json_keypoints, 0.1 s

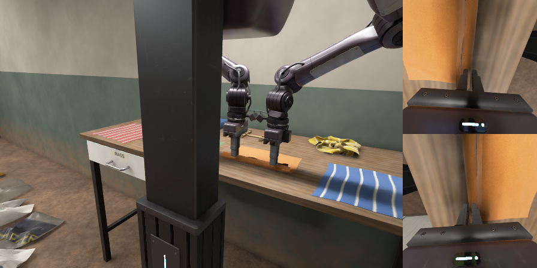R 302 -74 885, 0 0 -100, 100 0 0, 8. L 301 73 885, 0 0 -100, -100 0 0, 9. Base. Camera -460 -284 1202, 80 53 -28, 56 -83 0
{"right": {"points": [301.3, -73.9, 1005.0, 287.4, -73.9, 885.0, 315.9, -73.9, 885.1]}, "left": {"points": [301.3, 72.2, 1005.1, 286.7, 72.5, 885.0, 316.1, 72.6, 885.1]}, "base": [0.0, 0.0, 0.000]}

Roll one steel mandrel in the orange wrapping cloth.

{"right": {"points": [309.3, -74.1, 1003.0, 294.6, -74.1, 883.0, 323.8, -74.1, 883.0]}, "left": {"points": [309.7, 72.2, 1004.0, 294.8, 72.4, 884.0, 324.5, 72.5, 884.0]}}
